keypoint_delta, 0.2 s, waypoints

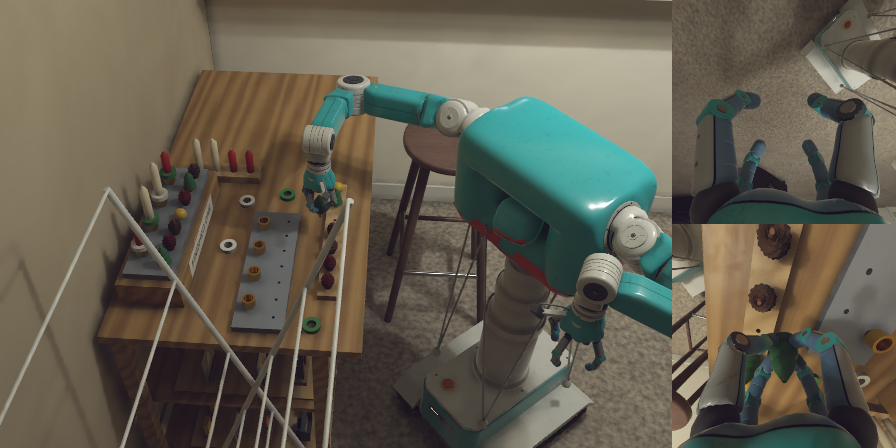R -47 1248 1357, 0 100 -1, -84 0 54, 23, tips 0 -17 122, 18 0 121, 0 19 123, -19 0 122. L 462 1136 812, 1 100 0, -59 1 81, 70, tips 0 42 123, 41 0 123, 0 -41 123, -42 0 123. Base. Camera 2100, 0 70 72, 100 0 0

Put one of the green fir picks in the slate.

R451496475492500516509500483t500513493i483500491m500479488r521500488 L500500500497500504502500496t500500500i501500500m500499500r499500500 B500500500
